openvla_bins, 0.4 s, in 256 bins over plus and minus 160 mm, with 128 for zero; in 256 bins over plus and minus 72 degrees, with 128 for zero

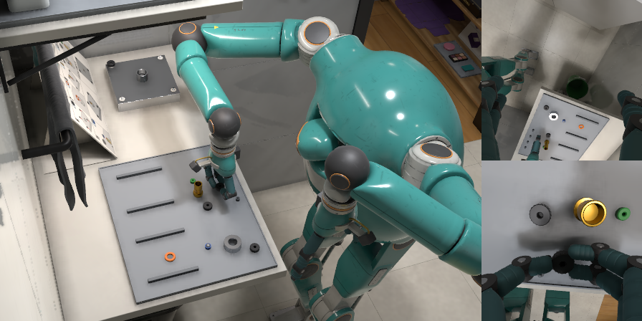R -52 73 1717, -7 68 73, -48 -67 57, 14, tips 0 -17 129, 12 15 131, -12 14 130. L 158 170 1259, -5 67 74, -76 45 -47, 126, tips 0 75 145, 12 -74 147, -12 -74 147. Base. Camera 1350, 6 -68 -74

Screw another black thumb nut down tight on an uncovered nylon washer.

109 60 170 129 116 114 0 128 128 128 128 128 128 128 128 128 128 128 128 128 128 128 255 128 128 128 128 128 128 128 128 128 128 128 128
